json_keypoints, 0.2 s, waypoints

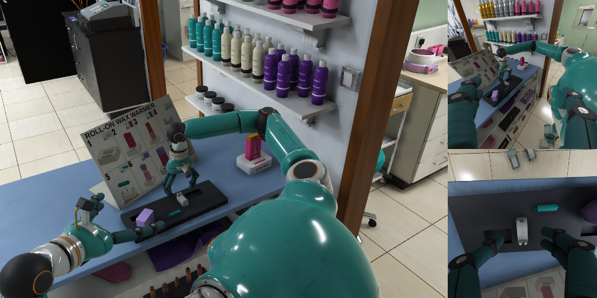R 508 -220 934, 0 1 -100, 36 93 1, 60, tips 0 -39 145, 12 38 146, -12 38 147. L 274 175 1242, 21 -94 -28, -98 -20 -6, 126, tips 0 75 145, 12 -74 147, -12 -74 147. Base. Camera -216 506 1752, 50 -68 -54, -81 -59 -1
{"right": {"points": [507.9, -220.7, 1054.5, 493.7, -256.8, 934.1, 522.7, -182.6, 934.8], "thumb": [0.0, -39.0, 145.4], "index": [11.5, 37.8, 146.5], "middle": [-11.5, 37.8, 146.5]}, "left": {"points": [249.6, 287.6, 1275.4, 202.8, 160.6, 1238.0, 345.7, 189.4, 1246.7], "thumb": [0.0, 75.1, 145.4], "index": [11.5, -74.1, 146.5], "middle": [-11.5, -74.1, 146.5]}, "base": [0.0, 0.0, 0.000]}

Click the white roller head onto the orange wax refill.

{"right": {"points": [509.9, -221.7, 1039.5, 499.0, -247.6, 919.1, 520.1, -192.1, 919.9], "thumb": [0.0, -27.0, 145.4], "index": [11.5, 25.8, 146.5], "middle": [-11.5, 25.8, 146.5]}, "base": [-0.1, -0.2, 0.000]}
